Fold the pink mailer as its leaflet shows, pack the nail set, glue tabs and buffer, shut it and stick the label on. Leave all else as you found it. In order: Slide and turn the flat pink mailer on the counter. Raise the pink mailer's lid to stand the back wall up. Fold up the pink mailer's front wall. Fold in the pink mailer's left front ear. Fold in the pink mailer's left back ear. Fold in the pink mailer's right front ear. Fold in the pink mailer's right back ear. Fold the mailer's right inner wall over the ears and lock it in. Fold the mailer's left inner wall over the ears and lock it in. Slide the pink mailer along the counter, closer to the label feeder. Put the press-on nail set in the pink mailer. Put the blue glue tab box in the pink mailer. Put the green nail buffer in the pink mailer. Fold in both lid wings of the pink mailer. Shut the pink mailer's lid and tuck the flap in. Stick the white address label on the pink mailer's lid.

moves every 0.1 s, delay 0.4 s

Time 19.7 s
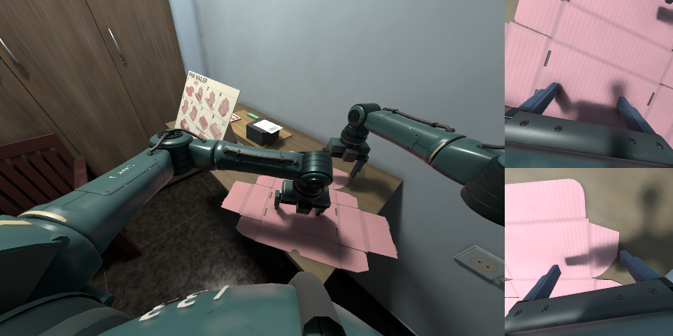C541 R576604361496600500599504485110e591545287 L534610326504596526599500483109e459555324

R501501501
R501501502
R501502502
hold
hold
hold
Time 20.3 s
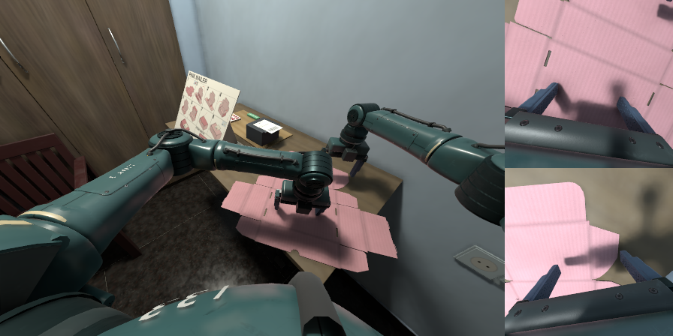C541 R577604361497600501599503485110e590545287 L534610326504596526599500483109e458556324

R505509501500504500500 L499511500
R509516502500507500500
R507517502500506500500
R501513502500503500500
R497507503
R494505503
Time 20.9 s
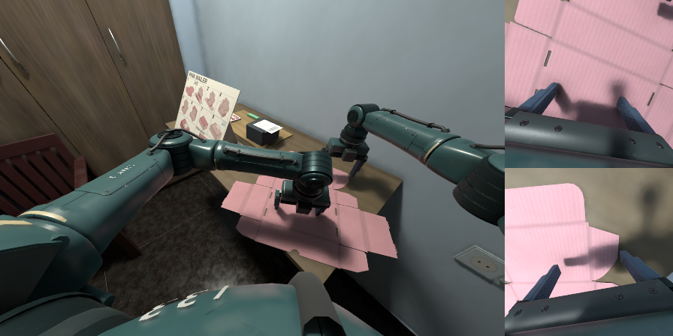C541 R578607362497600501598503481110e590547287 L534610326504596526599500483109e459556324

R490504504
R488504505
R491504504
R493504503501499502500
R493503502507499501500
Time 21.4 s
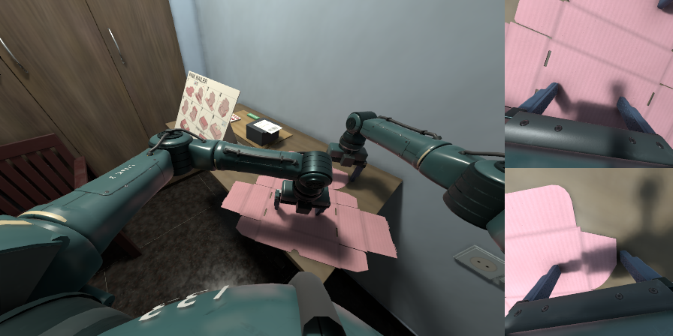C541 R578610362498600501597502476110e588548288 L534610326504596527599500483109e458556324

R493502502515499500500e538494482
R494502501518498500500
R494501501519497500500
R494501501519497500500
R494500501518498500500
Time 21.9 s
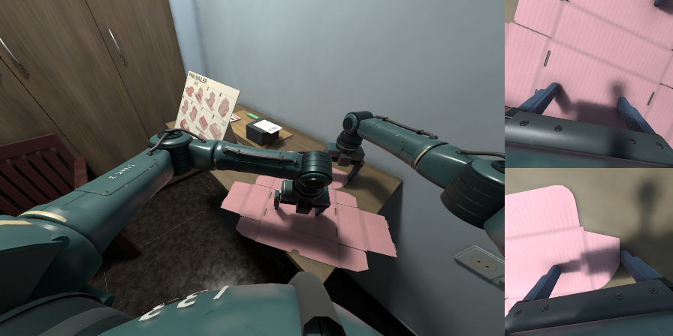C541 R577610363500600508597502477110e595547285 L534610326504596526599500484109e458556324

R495499502513503504500
R496498505507507508500
R498498506503510509500 L499512500
R498499506503511509500
R498499506503511509500
